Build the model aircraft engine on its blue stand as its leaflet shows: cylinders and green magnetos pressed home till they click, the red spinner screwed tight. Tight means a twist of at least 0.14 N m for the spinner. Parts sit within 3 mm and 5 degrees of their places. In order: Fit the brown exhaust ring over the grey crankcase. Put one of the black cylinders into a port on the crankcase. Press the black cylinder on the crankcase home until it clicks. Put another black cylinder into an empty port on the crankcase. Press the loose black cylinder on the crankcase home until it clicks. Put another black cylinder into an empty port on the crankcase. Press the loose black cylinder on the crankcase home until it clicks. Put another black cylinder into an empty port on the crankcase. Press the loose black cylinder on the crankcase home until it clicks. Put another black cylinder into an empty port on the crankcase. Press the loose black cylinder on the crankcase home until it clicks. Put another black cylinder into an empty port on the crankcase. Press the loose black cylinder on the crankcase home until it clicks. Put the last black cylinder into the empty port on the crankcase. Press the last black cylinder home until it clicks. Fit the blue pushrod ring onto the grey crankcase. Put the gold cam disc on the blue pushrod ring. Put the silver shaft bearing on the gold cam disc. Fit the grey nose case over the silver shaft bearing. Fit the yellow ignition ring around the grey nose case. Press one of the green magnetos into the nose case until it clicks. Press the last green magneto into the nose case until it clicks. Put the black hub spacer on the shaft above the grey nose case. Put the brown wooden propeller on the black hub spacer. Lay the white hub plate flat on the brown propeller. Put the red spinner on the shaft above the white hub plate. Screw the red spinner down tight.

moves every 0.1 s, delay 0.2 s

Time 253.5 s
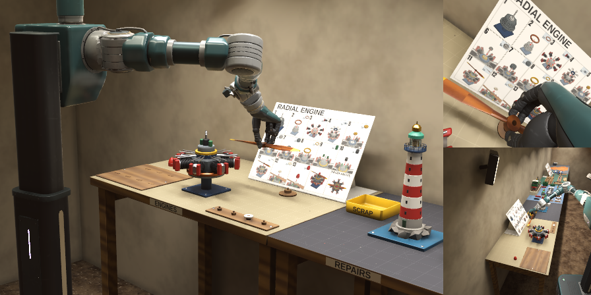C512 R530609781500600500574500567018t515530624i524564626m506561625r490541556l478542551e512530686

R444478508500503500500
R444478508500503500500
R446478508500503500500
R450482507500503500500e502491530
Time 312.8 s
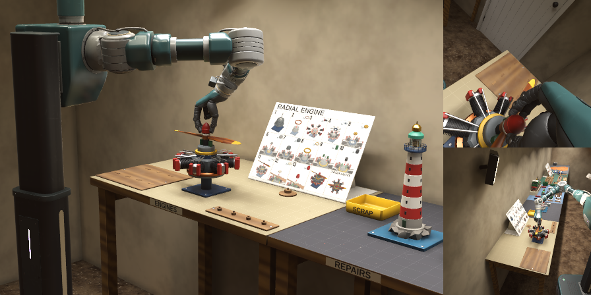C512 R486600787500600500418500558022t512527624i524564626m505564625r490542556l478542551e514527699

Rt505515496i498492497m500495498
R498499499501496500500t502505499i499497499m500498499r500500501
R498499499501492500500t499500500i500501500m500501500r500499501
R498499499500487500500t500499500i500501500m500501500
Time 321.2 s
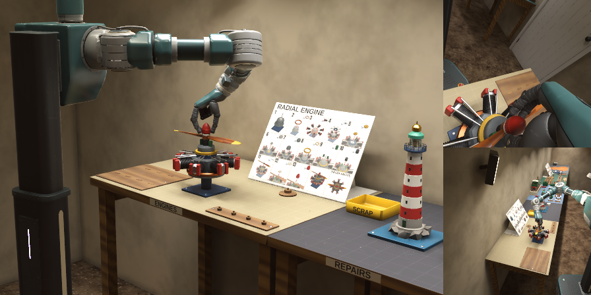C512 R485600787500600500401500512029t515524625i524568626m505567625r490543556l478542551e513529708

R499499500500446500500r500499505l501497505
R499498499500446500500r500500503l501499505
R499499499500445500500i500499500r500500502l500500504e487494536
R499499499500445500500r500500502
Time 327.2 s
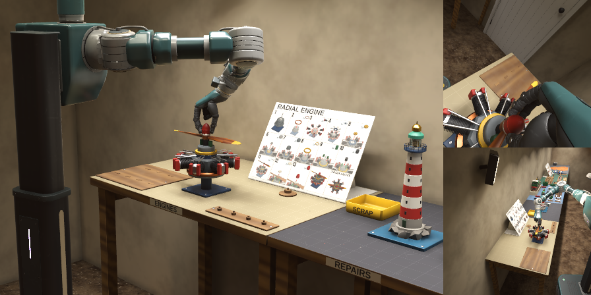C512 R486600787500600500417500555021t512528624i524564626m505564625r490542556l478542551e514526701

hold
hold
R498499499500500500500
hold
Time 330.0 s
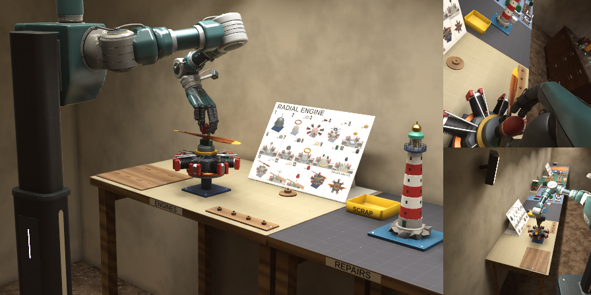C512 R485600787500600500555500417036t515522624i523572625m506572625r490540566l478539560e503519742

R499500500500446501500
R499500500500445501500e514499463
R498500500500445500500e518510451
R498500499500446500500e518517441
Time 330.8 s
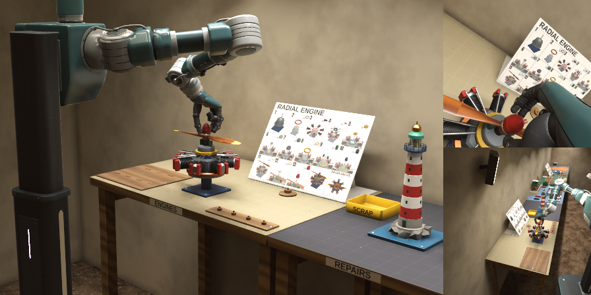C512 R485600787500600499580501560036t515522624i523572625m506572625r490540566l478539560e512519711

R500500501501457501500
R499500501501463501500
R500499501501477501500
Re499497498
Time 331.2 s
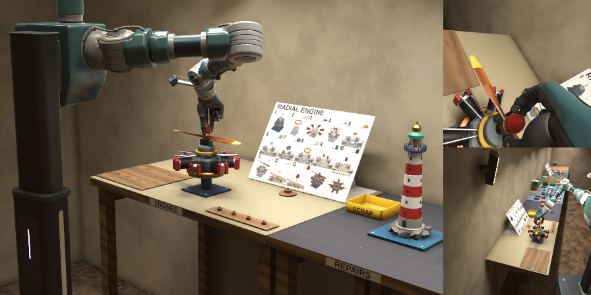C512 R485600787500600499520501598036t515522624i523572625m506572625r490540566l478539560e513523692

hold
R498500499500500500500
hold
hold
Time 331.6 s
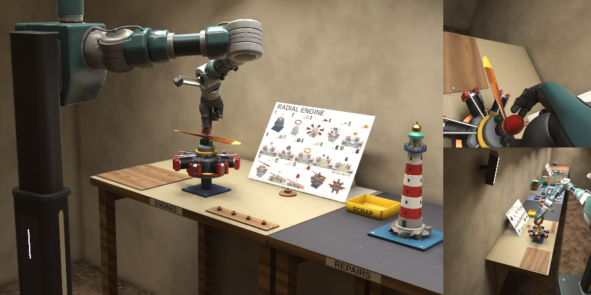C512 R486600787500600500500500600036t515522624i523572625m506572625r490540566l478539560e513522690

R499499500500504500500t500502500i500499500m500498500
R499499500500509499500t500505500i500496500m500496500
R499499500500514499500m500496500e501508499
R498499499500518500500t500504500i500496500m500496500
R499500499500526500500t500499500i500496500m500496500
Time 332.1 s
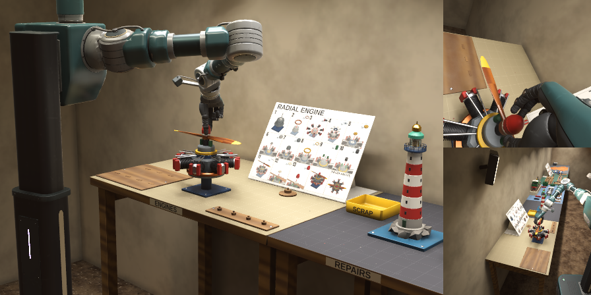C512 R486600787500600500504500600034t515523624i523572625m506571625r490540566l478539560e513522690

R499499500500534499500i500501500m500496500
R498499500500544499500m500496500
R498499500500552499500t500501500i500499500m501500500e501499549
R498499500500555499500t501512497i500493499m500496498r500500499l501500499
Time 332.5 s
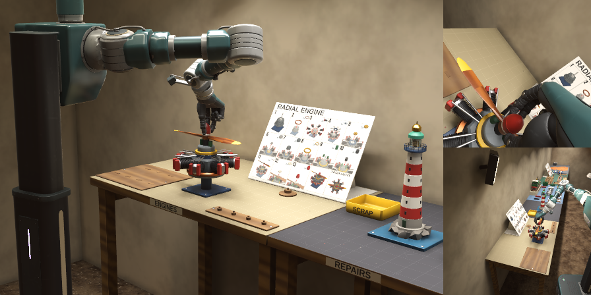C512 R486600787500600500542500591027t515525624i524568625m506566625r490540566l478539560e513525695

R498499500500555499500t502523493i499488497m499491496r500500497l501500497e493500558
R499499500499555499500t504530489i498487496m499488495e490501554
R499499500499555499500r500500497l501500497
R499499500499555499500t506529490i498487496m500489495r500500497e486495543
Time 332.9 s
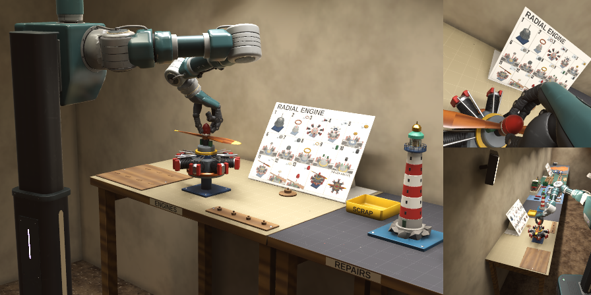C512 R485600787499600500594500535022t513527624i524565625m506563624r490540565l479539559e512525717

R500499500499555499500r500500497l501500498e484480539
R500498500500555499500r500500497l500500498e484476532
R500498500500556499500l500500498
R500498500500556500500r500501497l500500498e495504511
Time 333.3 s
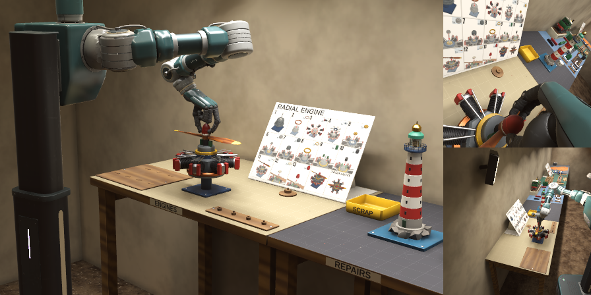C512 R485600787500600500590500457021t512528624i523565625m506562624r490540561l480539555e506523736

R501498500500556500500
R500499500500556500500
R500499500500556500500t508529489r499501499l500501499
R501499500500555500500
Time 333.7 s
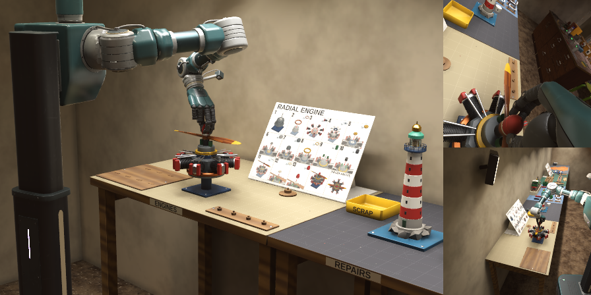C512 R485600787500600500541500409021t512528624i523565625m506563624r491540558l479539553e503522742

R501499499501556499500e509504481
R500499499501556499500t508528490r500501499l500501499
R500499499501556500500
R500499498501556500500
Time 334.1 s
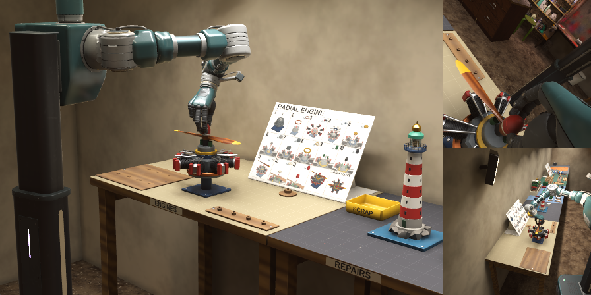C512 R485600787500600500453500412021t512528624i523565625m506563624r490541557l479540552e506526736

R500499498500556500500
R500500498500556500500
R500500498501556500500t509529489r500501500l500501500
R499500497501556499500
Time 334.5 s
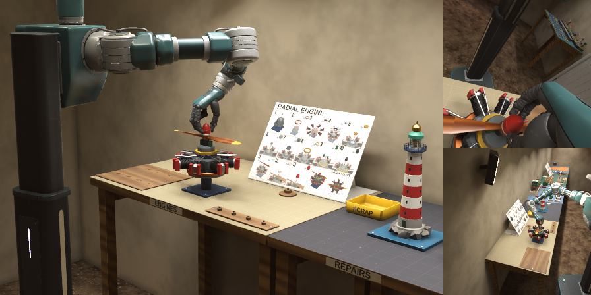C512 R485600788500600500407500464021t512528624i523565625m506563624r490542556l478541551e511528721

R499500497500553500500
R498500498501534501500
hold
R497500498500502500500
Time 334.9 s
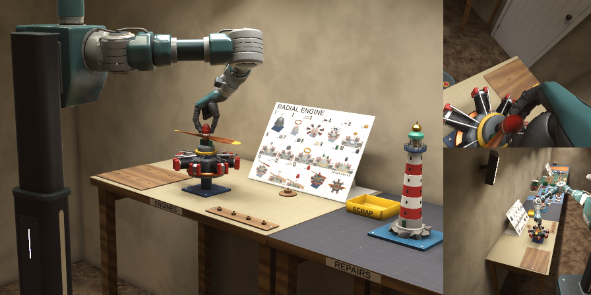C512 R486600788501600500409501542021t513528624i523565625m506563624r490543556l478542551e514527701

hold
hold
R498499499
hold
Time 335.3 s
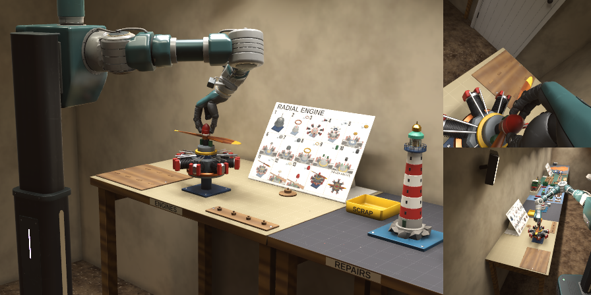C512 R486600788500600500420500560021t513528624i523565625m506563624r490543556l478542551e514527698

Rt509528489i498485495
hold
Rt507524492i498487496m500490496
R497499498500497500500t503510498i499495499m500496499
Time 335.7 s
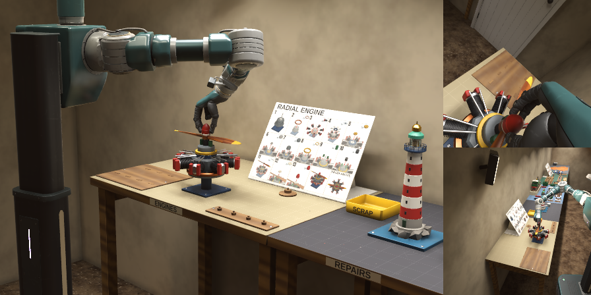C512 R486600788500600500420500559021t514528624i523565625m506563624r490543556l478542551e514527698

R497500497500493500500t499500500i500501500m500501500
R497500497500488500500t500499500m500501500
R497500498501483500500t500499500i500502500m500502500
R499500499501476500500t501499500i500502500m500501500
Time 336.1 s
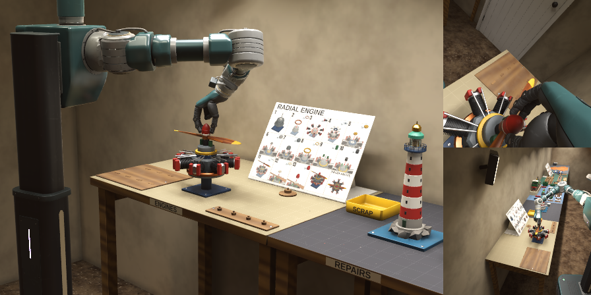C512 R486600787500600500416500554024t513526624i523567625m506565625r490543556l478542551e514527699

R499499500500467501500t501496500i500505500m500503500
R499499501500458501500t502496500m500505500r500500503l500500503
R499499501500451500500i500502500m500505500r500499504l501498505
R499499500500447500500t501499500m500503500r500498507l501497504e491498548
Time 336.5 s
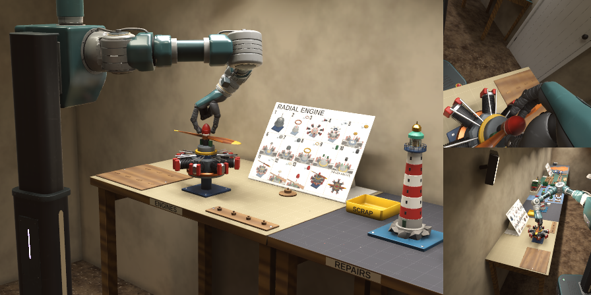C512 R485600787500600500401500515031t513523624i523570625m506568625r490543556l478542551e513529707

R499499500500446500500r500499504l501498504
R499498500500446500500r499500503l500499504
R499498499500447500500r500500502l500500502
R499499499500447500500r500500502l500500502
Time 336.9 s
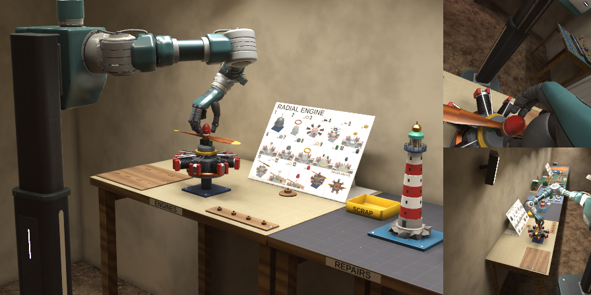C512 R485600787499600501419500442036t515521624i523571625m506572625r490541563l479539557e510529726

R499499499500446500500e489494526
R499499500500446500500r500499501e489484522
R499499500500446499500r500499501e490477516
R499500499500447500500
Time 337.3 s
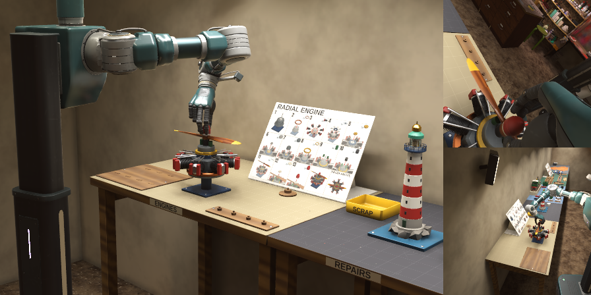C512 R485600787499600500475500403036t515521624i523571625m506572625r490541565l478539559e505527738

R499499499500447500500
R500499499500447500500
R499499499500446500500e502487491
R498500500500446500500
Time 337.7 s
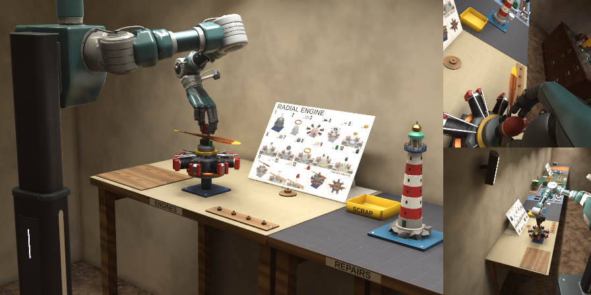C512 R485600787500600500560500420036t515521624i523571625m506572625r490540566l478539560e503520742

R498500500500448500500e511495474
R499500499500465500500
R499499499500486500500
hold
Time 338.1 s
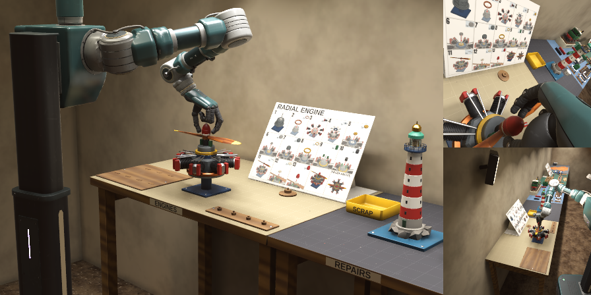C512 R485600787500600500599500484036t515521624i523571625m506572625r490540566l478539560e505516735

hold
R498500500500504500500t500501500i500499500m500499500
R499499500500509500500t500505500i500496500m500496500
R499499500500514499500
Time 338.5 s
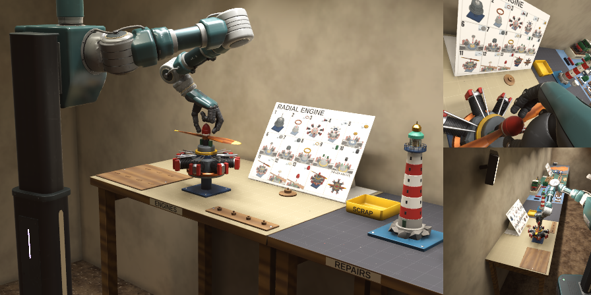C512 R485600787500600500599500490036t515521624i523571625m506572625r490540566l478539560e506515732

R498499500500517499500t500504500i500496500m500496500
R498500500500518500500t501499500i500496500m500496500
R499500500500519500500i500496500m500496500
R499499500500519500500i500498500m500496500
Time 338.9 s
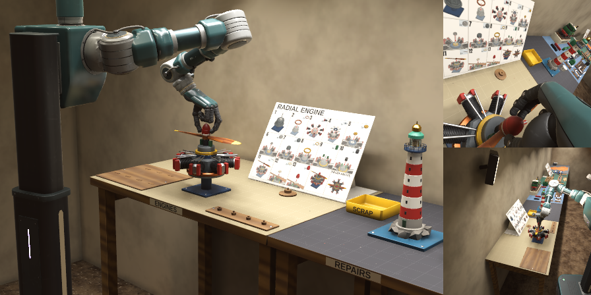C512 R485600787500600500595500469028t514525624i523567625m506568625r490540566l478539560e505517736

R498499500500518500500i500501500m500496500
R497500499500518499500t500507499i500498499m500498499
R497499499500519499500t501518496i499492498m500493497r500500498l501501498
R498499500500519500500t502522494i499489497m500491496r500500497
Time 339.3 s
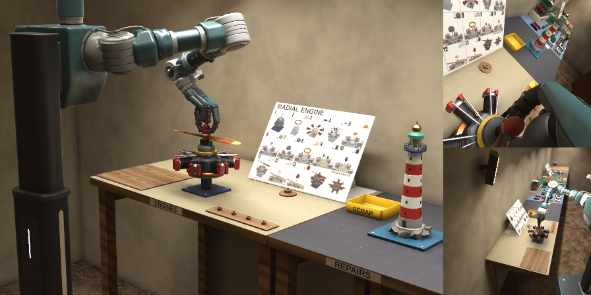C512 R485600787500600500585500447027t515523624i523565625m506565626r490540566l478539560e504519739

R499499500500518500500t502519495r500500497l501500497
R499499500500518500500t503519495i498488497m500489496r500500497l500500497
R498499500500519500500i498489497r500500497
R498499500500519500500t504520494r500500497l500500498e498500504
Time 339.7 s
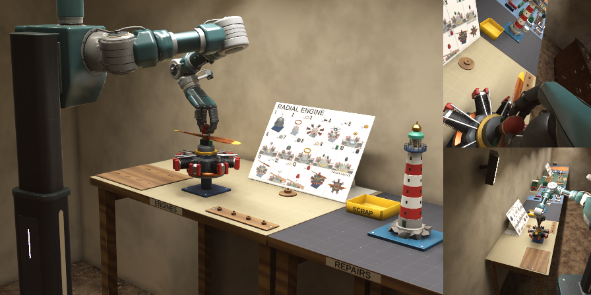C512 R485600787500600499564500423022t514527624i524564625m506564625r490540563l479539557e503521741

R498499500500518500500r500500497l501501498e497496505
R498499500500518499500l501501498e497493504
R498499500500519499500t504523493i498487496m499488495r500501497l500501498
R499499500501519500500t504520494i498489496m499489495l500500498
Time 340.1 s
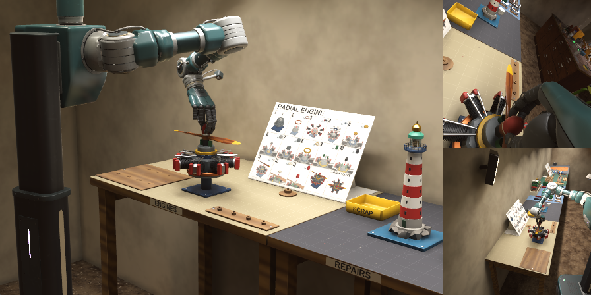C512 R485600787500600499544499410022t514527624i524564625m507564625r490540559l479540554e503521742

R499499500501519500500t505522493i498487496m499488495l500501498
R498499500500519500500t506525491i497486495m499486494r499501499l500501499
R498499500500518500500t507528490i497485495m499485493
R498499500500513500500t508528490r500502499
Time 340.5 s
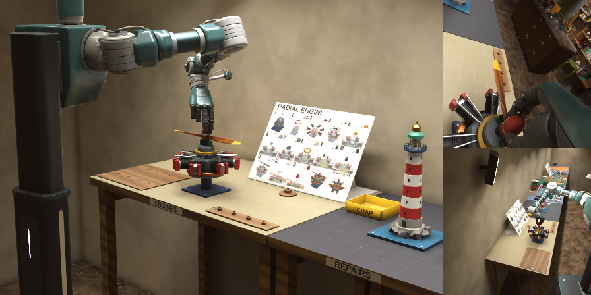C512 R485600787500600500513500401022t513527624i525563625m506564625r490541557l479541551e503521742

R498499500500509500500
R497499500500507500500t510528490
R497499500501506500500
R498499500501506500500
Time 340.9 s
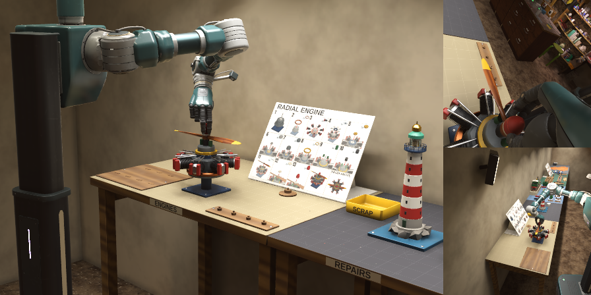C512 R485600787500600499495499400021t512528624i524563625m506564625r490543556l478542551e503523742

R498499500500507500500
R498499500500507500500
R499499500500499500500
Rt511527490i496484494
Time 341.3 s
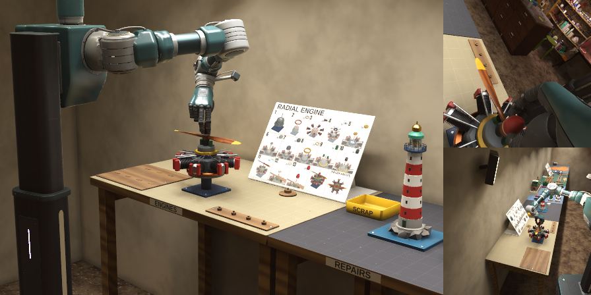C512 R485600787500600499486499401021t512528624i525563625m505564625r490543556l478542551e504523741

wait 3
Rt509521494i497488496m500489496
R498498500t503507499i499496499m500496499
Rt500499500i500501500m500501500
R498496500t500499500i500501500
R499489499t500499500i500501500m500501500
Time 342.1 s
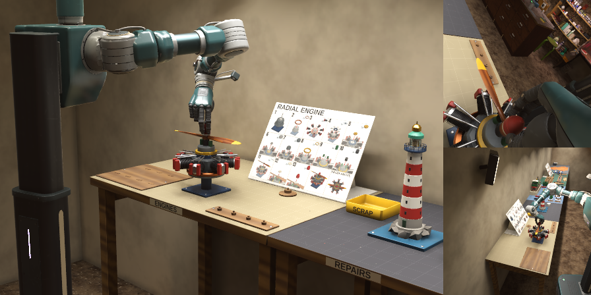C512 R485600787500600499489499401023t512527624i525564626m505565626r490543556l478542551e503523741

R498479499t500498500i500501500m500502500
R497466498t501495500i500506500m500505500r500499501l500499501
R494457496t502490500i499511500m500511500r500499502l500500503e498470493
R486455489t502487500i499515500m501514500r500498506l500499504e497466491
